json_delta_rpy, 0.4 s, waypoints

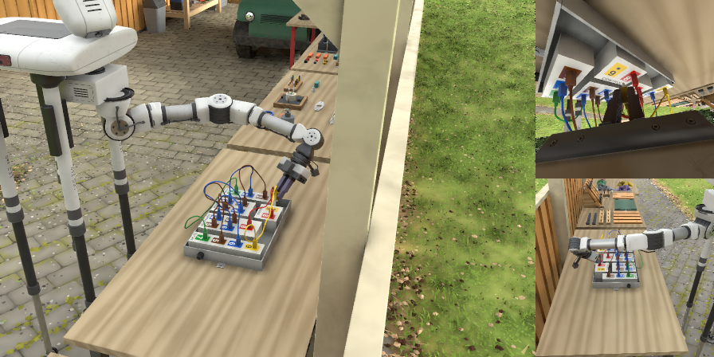R 819 24 118, -38 -55 -74, 82 -57 0, 12. Base. Camera 1195 -1470 1026, -24 84 -48, 96 28 2

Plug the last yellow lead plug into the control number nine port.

{"arm": {"position": {"x": -4.4, "y": 2.3, "z": -24.9}, "rotation": {"roll": -1.8, "pitch": 1.6, "yaw": 4.8}, "grip": 0.00}, "base": {"forward": 0.1, "left": 0.1, "turn_left": 0.0}}
